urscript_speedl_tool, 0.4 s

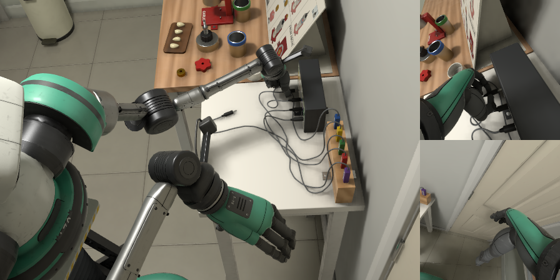R -14 770 368, 0 100 0, 96 0 -27, 96, tips 15 -12 123, 21 106 124, 4 106 125, -13 107 122, -28 104 102. L 107 1136 999, 26 94 -23, 9 -26 -96, 1, tips 17 -34 106, 19 -55 108, 6 -45 63, -10 -43 56, -22 -41 51. Base. Camera 2025, -9 80 59, 99 12 0

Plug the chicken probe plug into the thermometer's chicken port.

speedl(in_tool([0.000, 0.000, 0.000, 0.00, 0.00, 0.00]), a=5) # right
rq_move(0) # right
set_thumb([0.000, 0.000, 0.000]) # right
set_index([0.000, 0.000, 0.000]) # right
set_middle([0.000, 0.000, 0.000]) # right
set_ring([0.000, 0.000, 0.000]) # right
set_little([0.000, 0.000, 0.000]) # right
speedl(in_tool([0.017, 0.002, 0.003, 0.00, 0.00, 0.00]), a=5) # left
rq_move(255) # left
set_thumb([0.000, 0.000, 0.000]) # left
set_index([0.000, 0.000, 0.000]) # left
set_middle([0.000, 0.000, 0.000]) # left
set_ring([0.000, 0.000, 0.000]) # left
set_little([0.000, 0.000, 0.000]) # left
set_base([0.000, 0.000, 0.002])
